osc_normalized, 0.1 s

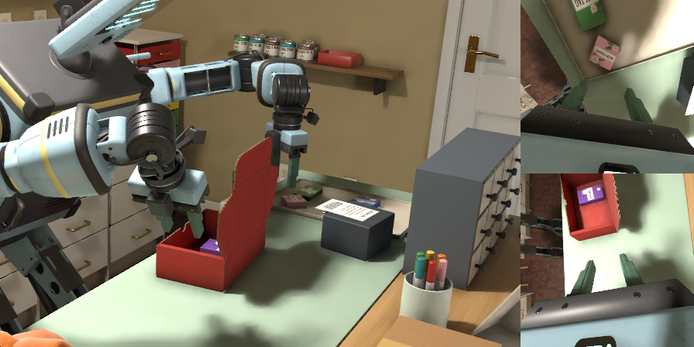R 599 -217 163, -9 52 -85, 98 19 1, 44. L 482 326 85, 0 0 -100, 88 -48 0, 66. Base. Camera 1267 -1124 622, -48 82 -31, 85 52 6

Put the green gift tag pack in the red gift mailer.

[0.000, 0.000, 0.000, 0.000, 0.000, 0.000, 0.19, 0.003, 0.167, -0.021, 0.006, 0.003, 0.184, -0.20, 0.000, 0.000, 0.000]
